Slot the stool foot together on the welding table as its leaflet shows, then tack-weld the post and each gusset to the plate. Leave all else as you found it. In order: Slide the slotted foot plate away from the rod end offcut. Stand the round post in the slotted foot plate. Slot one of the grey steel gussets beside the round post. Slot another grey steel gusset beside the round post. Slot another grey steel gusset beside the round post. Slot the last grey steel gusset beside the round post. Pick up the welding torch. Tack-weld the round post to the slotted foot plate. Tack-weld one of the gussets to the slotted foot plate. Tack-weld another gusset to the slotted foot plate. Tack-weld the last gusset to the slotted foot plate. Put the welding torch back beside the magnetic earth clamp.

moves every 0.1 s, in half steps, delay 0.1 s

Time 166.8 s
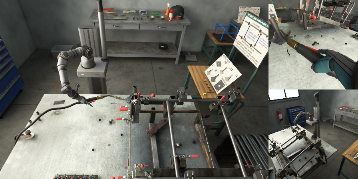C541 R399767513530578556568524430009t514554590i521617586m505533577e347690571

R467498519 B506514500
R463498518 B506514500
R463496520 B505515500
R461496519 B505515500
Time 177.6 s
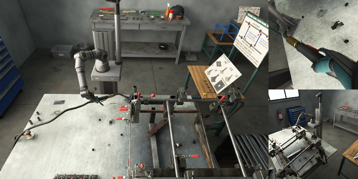C541 R420773530500549587551575458009t514555589i522620582m505534576e389681558

Ri499494506
Ri498495505
Ri498495505
Ri499495505
Ri499495505
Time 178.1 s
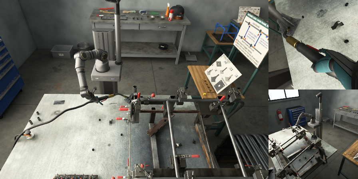C541 R420773530500549587551575458007t514555589i520615587m505534576e389681558

Ri500495505
Ri500494505
Ri500494505
hold
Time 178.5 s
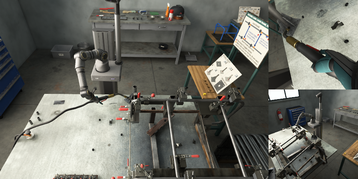C541 R420773530500549587551575458004t514555589i520608593m505534576e389681558

hold
Ri502506495
Ri502506495
hold
Ri501506495
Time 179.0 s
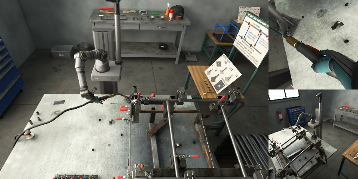C541 R420773530500549587551575458004t514555589i521608594m505534576e389681558

hold
Ri501506495
Ri501505494
hold
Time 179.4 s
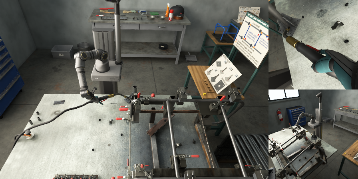C541 R420773530500549587551575458006t514555589i522614589m505534576e389681558

hold
Ri498489508
Ri497488509
Ri497488509
Ri498486507
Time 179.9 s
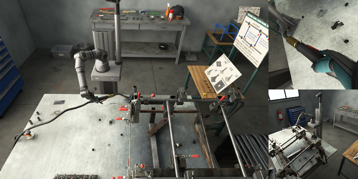C541 R420773530500549587551575458001t514555589i519604597m505534576e389681558

Ri498485507
Ri499485506
hold
hold
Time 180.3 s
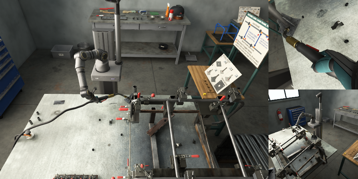C541 R420773530500549587551575458000t514555589i517588604m505534576e389681558

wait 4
Ri501512495
Ri502510496
Ri502507496
Ri504506496
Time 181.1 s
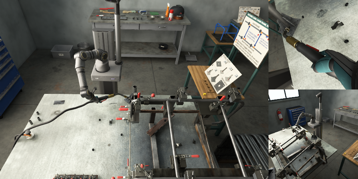C541 R420773530500549587551575458000t514555589i518594602m505534576e389681558

Ri505506496
Ri505508495
Ri502511493
Ri499512492
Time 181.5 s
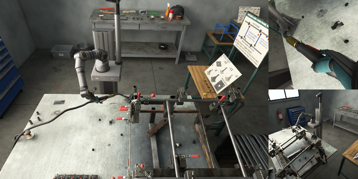C541 R420773530500549587551575458000t514555589i522600598m505534576e389681558

hold
hold
hold
hold
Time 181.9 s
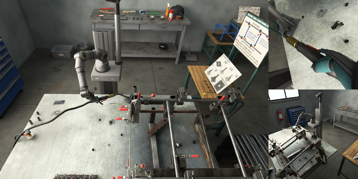C541 R420773530500549587551575458005t514555589i521612590m505534576e389681558

hold
R505490510499502496500
R501484509500500492500
R490474505501500490500
R476466503502498494500
R465462498501498498500
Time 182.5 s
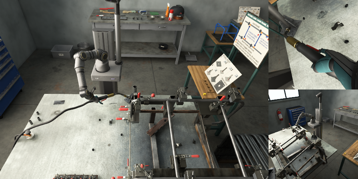C541 R419771530502548588554574459005t514555589i521612590m505534576e388681558

R458462493500496500500
R455466490498494499500
R451468489498492499500
R448470486500492500500
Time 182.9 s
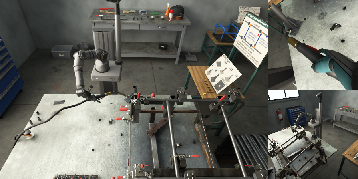C541 R413766528499547588556574462005t514555589i521612590m505534576e387680559

R450470487501494498500
R459474490501496498500
R468480494499498498500
R480486498
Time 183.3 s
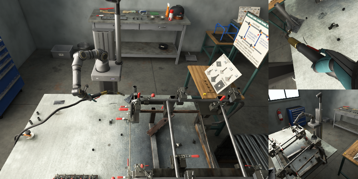C541 R404761526494547588558574465005t514555589i521612590m505534576e387681559

hold
R495494503500502500500
hold
hold
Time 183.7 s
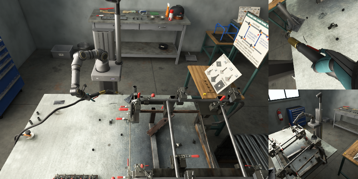C541 R402760525492547588559573466005t514555589i521612590m505534576e387681559

hold
Rt491492507i501507494
Rt495487510
Rt497483511
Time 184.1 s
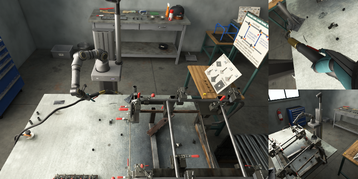C541 R402760525491547588559574467012t513551594i522617586m505532577e387681559

Rt496491506
Rt495501500i500501499
Rt495507496
Rt495508495
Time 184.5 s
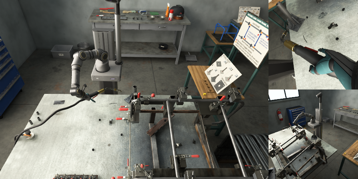C541 R402760525491547588558574466020t513543600i522619584m505532577e387681559

hold
Rt490506495
Rt490505495
Rt491506495
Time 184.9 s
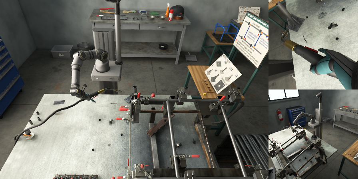C541 R402760525492547588558574466018t513546598i522619583m504533577e387681559

Rt493506496
Rt494505497
hold
hold
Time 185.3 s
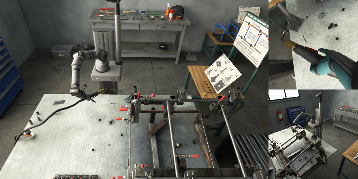C541 R402760525492547588558574466018t514546597i522619583m504533577e387681559

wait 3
R505496512
R511496518
R521496527
R527496535
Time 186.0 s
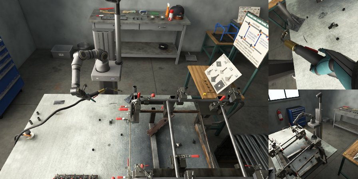C541 R402760526492547588558574466018t514546597i522619583m504533577e387680560

R530496538
R530496538
R524496532m500497494
hold
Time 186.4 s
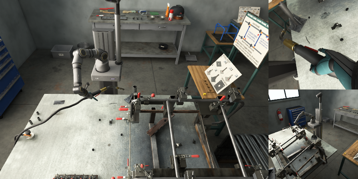C541 R406760530492547588558574466018t514546597i522619583m504533577e387676562

R510496516m500497493
hold
hold
R506496508m500497493
hold
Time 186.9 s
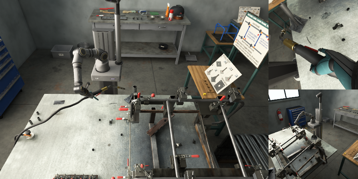C541 R407760532493547588558574466018t513546597i522619583m504533576e387675563

hold
R510496514
R516496522
R524496530m500498492
R529496536
R526496531
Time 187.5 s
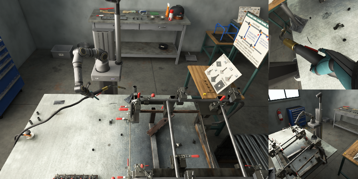C541 R409760534493547588558574466018t513546597i522619583m504533576e387674563

R520496525
hold
hold
hold
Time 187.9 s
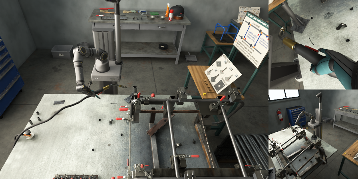C541 R411760536493546588558574465018t513547597i522619583m504534575e387672564

R510494514
R515494519e493494508
R520496525e495490511
R522496525
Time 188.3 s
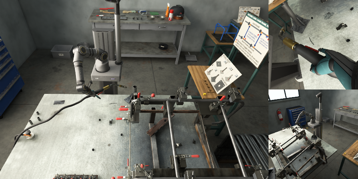C541 R412760537494546588558574466018t513547597i522619583m504534575e387672565

R518496522
hold
hold
R507496511
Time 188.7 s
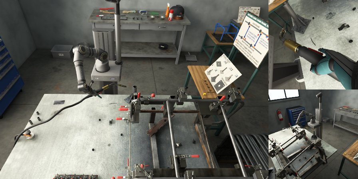C541 R414760539493546588558574466018t513547597i522619583m504534575e386671566

hold
hold
R498496499
R490496491
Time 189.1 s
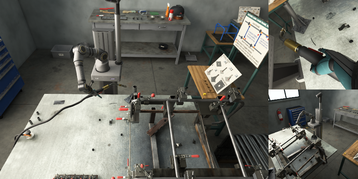C541 R414760539493546588558574466017t513547597i522619583m504534575e386671566

R480496477
R472496468498500499500
R466496462
R464498462
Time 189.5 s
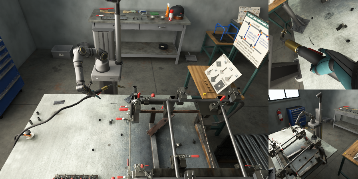C541 R410760535493547588558574466018t513547597i522619583m504534576e386674563

R473498473
R484496485
hold
R498496501
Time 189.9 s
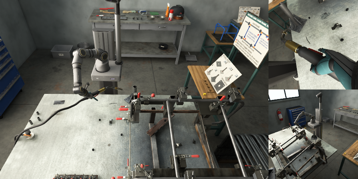C541 R406760530492547588558574466017t513547597i522619583m504534576e386677562

hold
hold
Rt500507496m501494492
Rt505513493m501495489
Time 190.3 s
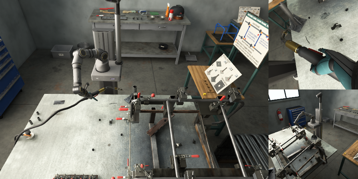C541 R406760529492547588558574466017t513547597i522619583m504534576e386677562

Rt505512493
hold
Rt504513491
Rt504515490
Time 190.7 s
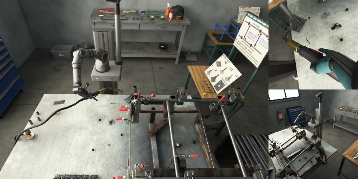C541 R406760529492547588559574466013t516550595i522619583m505533575e386677562

Rt502515490m501496490
hold
hold
Rm501496490
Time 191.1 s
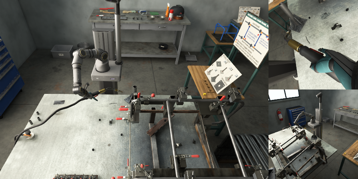C541 R406760529492547588559574467012t517552594i522619583m505533574e386677561

hold
hold
R506502502496508499500
R511510499493512496500
